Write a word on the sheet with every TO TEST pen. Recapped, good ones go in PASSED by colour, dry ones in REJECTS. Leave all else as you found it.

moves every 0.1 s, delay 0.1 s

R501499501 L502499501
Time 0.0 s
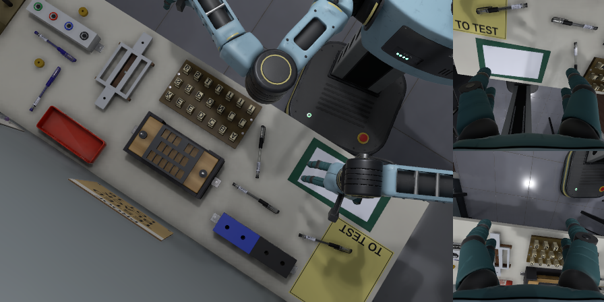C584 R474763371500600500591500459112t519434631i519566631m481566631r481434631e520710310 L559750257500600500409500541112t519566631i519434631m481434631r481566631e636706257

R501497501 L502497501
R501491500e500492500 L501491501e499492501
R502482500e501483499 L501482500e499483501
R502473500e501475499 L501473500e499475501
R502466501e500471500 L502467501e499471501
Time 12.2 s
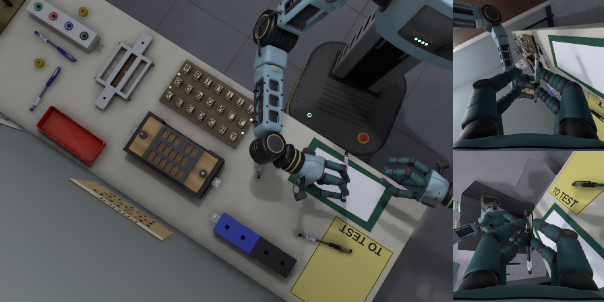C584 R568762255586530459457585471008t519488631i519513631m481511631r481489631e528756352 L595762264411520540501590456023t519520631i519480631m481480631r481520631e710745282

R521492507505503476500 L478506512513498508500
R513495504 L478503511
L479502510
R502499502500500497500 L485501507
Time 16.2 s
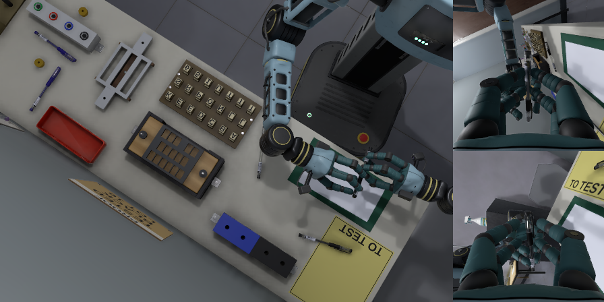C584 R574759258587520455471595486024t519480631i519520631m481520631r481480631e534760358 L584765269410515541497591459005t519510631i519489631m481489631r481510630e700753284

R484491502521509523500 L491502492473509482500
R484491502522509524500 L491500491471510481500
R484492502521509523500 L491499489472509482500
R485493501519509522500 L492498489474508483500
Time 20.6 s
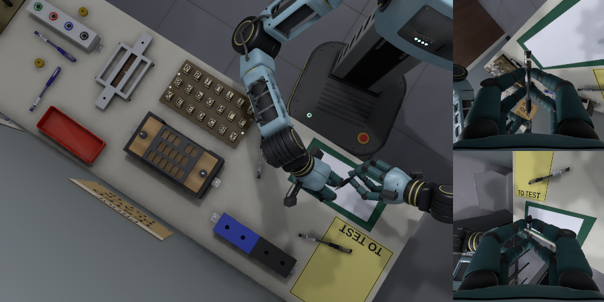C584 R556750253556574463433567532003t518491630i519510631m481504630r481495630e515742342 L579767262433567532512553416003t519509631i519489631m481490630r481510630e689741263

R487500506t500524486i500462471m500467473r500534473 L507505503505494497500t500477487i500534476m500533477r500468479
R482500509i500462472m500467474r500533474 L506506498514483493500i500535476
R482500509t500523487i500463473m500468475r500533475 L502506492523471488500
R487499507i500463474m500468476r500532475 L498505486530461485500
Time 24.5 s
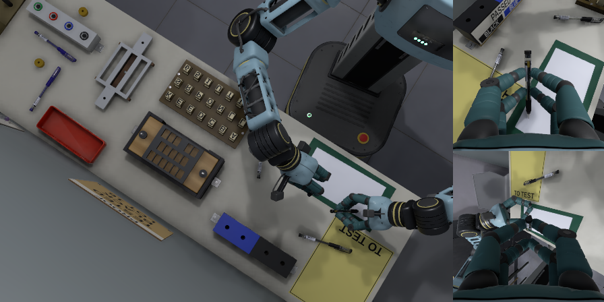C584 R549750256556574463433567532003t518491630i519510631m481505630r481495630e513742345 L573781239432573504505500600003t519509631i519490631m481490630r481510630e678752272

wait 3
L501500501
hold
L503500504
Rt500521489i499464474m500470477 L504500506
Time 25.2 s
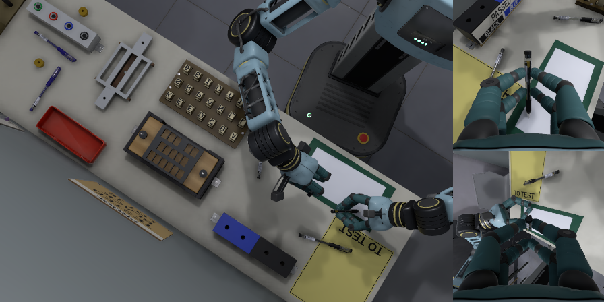C584 R549750256556574463433567532003t518491630i519510631m481505630r481495630e513742345 L574781239432573504505500600003t519509631i519490631m481490630r481510630e679752272

L506500508
L506500509
L506500510
L505499510
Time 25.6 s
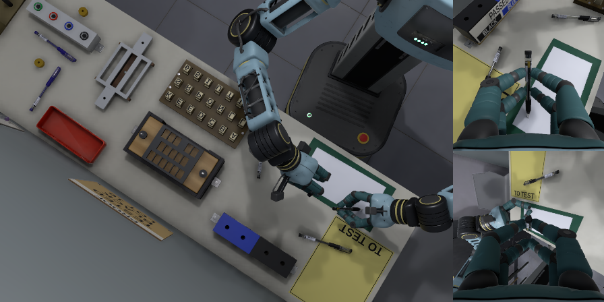C584 R549750256556574463433567532003t518491630i519510631m481505630r481495630e513742345 L575781241432573503505500600003t519509631i519490631m481490630r481509630e680753273

L504498507
L502496504
L497495503
L494497503
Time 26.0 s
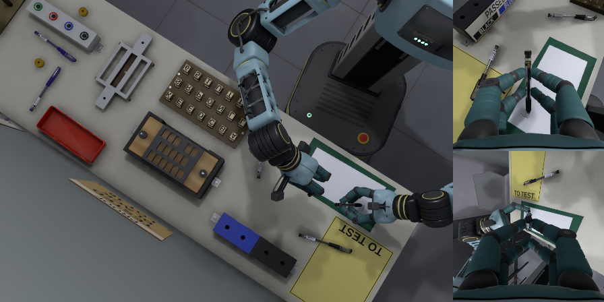C584 R549750256556574463433567532003t518491630i519510631m481505630r481495630e513742345 L576781244432573503505500600003t519509631i519490631m481490630r481510630e682753274

L494500503
L496503501
L497503498
L497502495
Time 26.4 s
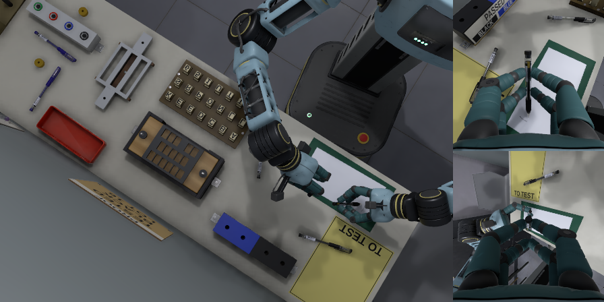C584 R549750256556574463433567532003t518491630i519510631m481505630r481495630e513742345 L574781244432573503505500600003t519509631i519490631m481490630r481510630e681753274

L496501493t500478487i500535475m500533477
L495500492
L495500491
L496500491500500500500
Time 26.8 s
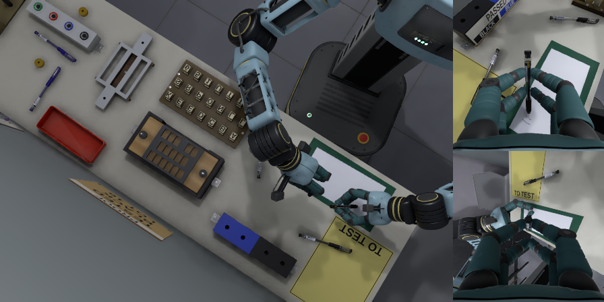C584 R549750256556574463433567532003t518491630i519510631m481505630r481495630e513742345 L573781242432573504505500600003t519509630i519490631m481490630r481510630e678753273

L497500497
L499499504
L500499509
L501500511
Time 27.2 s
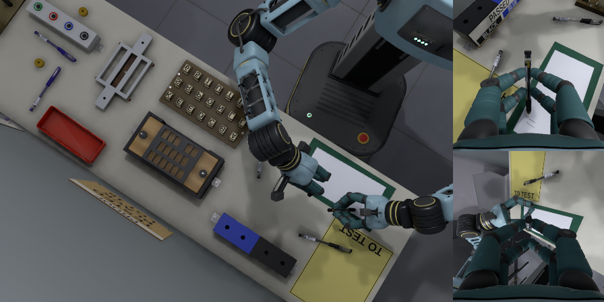C584 R549750256556574463433567532003t518491630i519510631m481505630r481495630e513742345 L572782240432573504505500600003t519509630i519490631m481490630r481509630e677753272

L502500511
Ri499464474 L502500511
Ri499464474 L502500511
Ri499464474 L501500510
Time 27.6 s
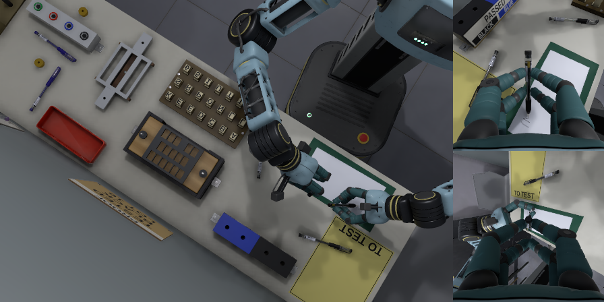C584 R549750256556574463433567532003t518491630i519510631m481505630r481495630e513742345 L572781244432573504505500600003t519509630i519490630m481490630r481509630e678753274

Ri499464474 L499500505
Ri499464474 L497500499
Ri499464474 L495499494
Ri499464474 L494499491
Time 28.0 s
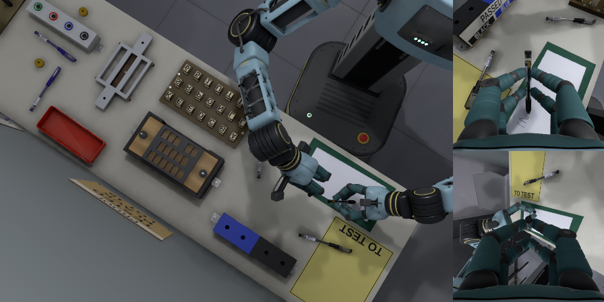C584 R549750256556574463433567532003t518491630i519510631m481505630r481495630e513742345 L572782246432573504505500600003t519509630i519490631m481490630r481510630e678754274

Ri499464474 L494499490
Ri499464474 L495499490
Ri499464474 L497497493
Ri499464474 L498495497
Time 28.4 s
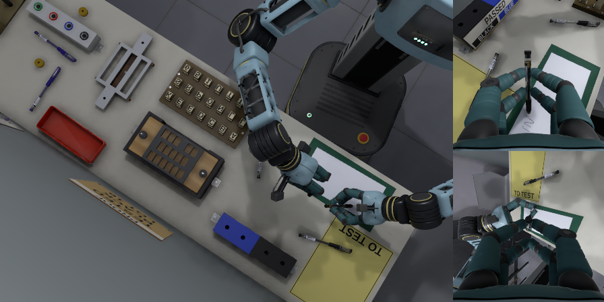C584 R549750256556574463433567532003t518491630i519510631m481505630r481495630e513742345 L569782242432573504505500600003t519509630i519490631m481491630r481510630e675753273

Rt501521489i499464474 L497495502
Ri499464474 L496497506
Ri498464474 L497501507
Rt500521489i499464474 L499504505
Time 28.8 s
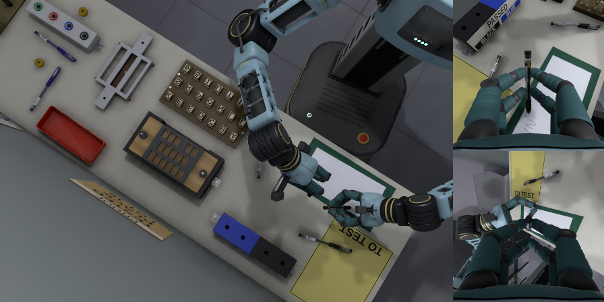C584 R549750256556574463433567532003t519491630i519510631m481505630r481495630e513742345 L568780242432573504505500600003t519509630i519490631m481490630r481510630e674753272

Ri499464474 L502504505
Ri499464474 L504502507
Ri499464474 L505500509
Ri499464474 L506500510
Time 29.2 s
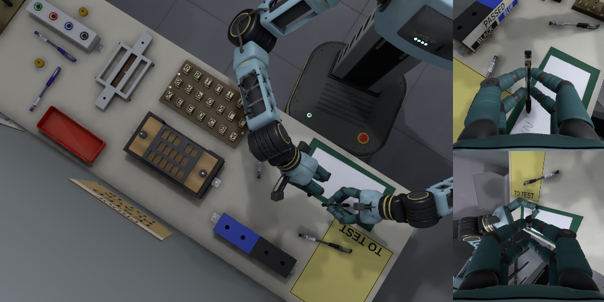C584 R549750256556574463433567532003t519491630i519510631m481505630r481495630e513742345 L568781244432573504505500600003t519509630i519490631m481490630r481509630e674753273

L506500510
L506500509
L505498506
L502496503
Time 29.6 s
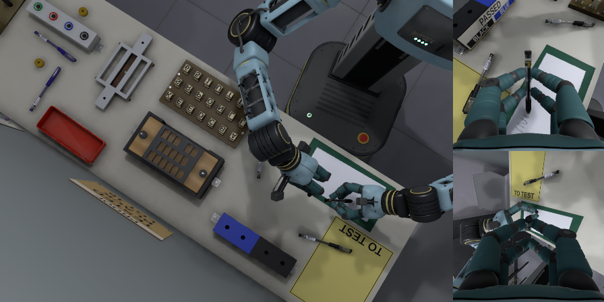C584 R549750256556574463433567532003t519491630i519510631m481505630r481495630e513742345 L570781247432573504505500600003t519509630i519490631m481490630r481510630e677754275

L497495499
L491496495
L487498493
L486499492
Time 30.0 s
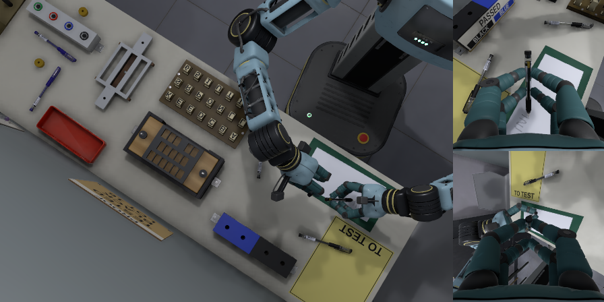C584 R549750256556574463433567532003t519491630i519510631m481505630r481495630e513742345 L569780247432573504505500600003t519509630i519490631m481490630r481510630e676754274

L491502495
L496504497
L504503500
L509502500
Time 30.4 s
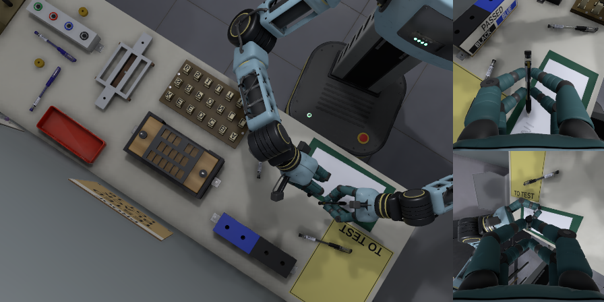C584 R549750256556574463433567532003t519491630i519510631m481505630r481495630e513742345 L565781245432573504505500600003t519509630i519490631m481490630r481510630e672754273

L513500501
L513500501
L509500504
L503500506
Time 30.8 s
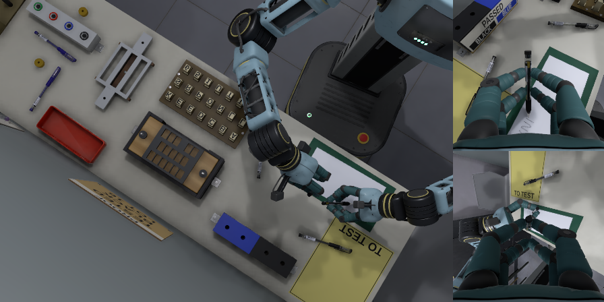C584 R549750256556574463433567532003t519491630i519510631m481505630r481495630e513742345 L568781245432573504505500600003t519509630i519490631m481490630r481510630e675754274

L499500509
L497500510
L497500510
L497499510
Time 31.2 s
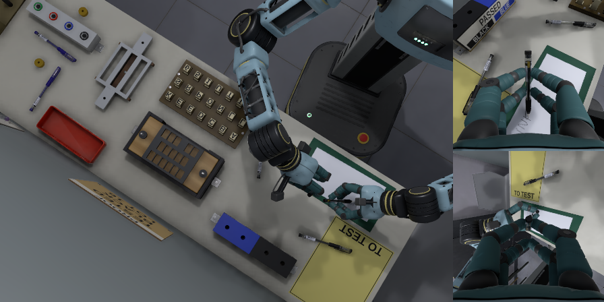C584 R549750256556574463433567532003t519491630i519510631m481505630r481495630e513742345 L569782247432573504505500600003t519509630i519490631m481490630r481509630e676754274

L498496508
L499493505t500478488i500535474
L500493502
hold
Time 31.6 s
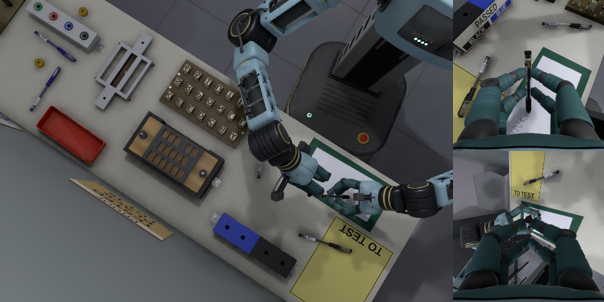C584 R549750256556574463433567532003t519491630i519510631m481505630r481495630e513742345 L568781249432573504505500600003t519509630i519490630m481490630r481510630e675755275

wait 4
L501499500
hold
hold
L502491501499502500500
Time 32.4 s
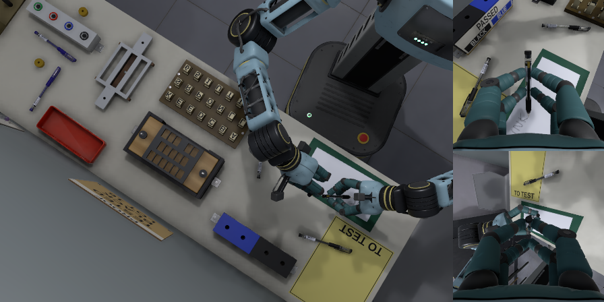C584 R549750256556574463433567532003t519491630i519510631m481505630r481495630e513742345 L568780249432573504505500600003t519509630i519490630m481490630r481510630e675754275

L503484502496506500500
L505482505486518501500
L507485508476531503500
L510490511468543504500
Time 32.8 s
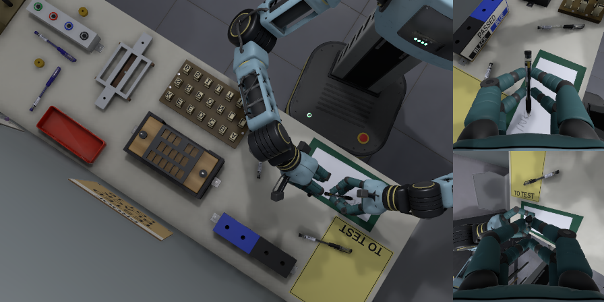C584 R549750256556574463433567532003t519491630i519510631m481505630r481495630e513742345 L569775250432573506522513597003t519509630i519490630m481490630r481510630e677752272

L511492511463549506500
L512494512461551507500
L512494513460552509500
L512495513460552510500
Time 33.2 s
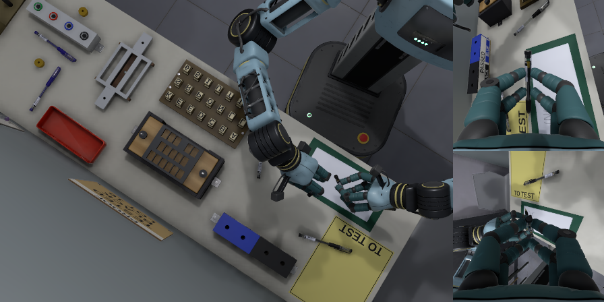C584 R549750256556574463433567532003t519491630i519510631m481505630r481495630e513742345 L572773253432572512561547564003t519509630i519490630m481490630r481510630e681749268

L512495513460553511500
L512495513460552512500
R502499500 L512494513460552514500
R507498497 L511495513460551515500
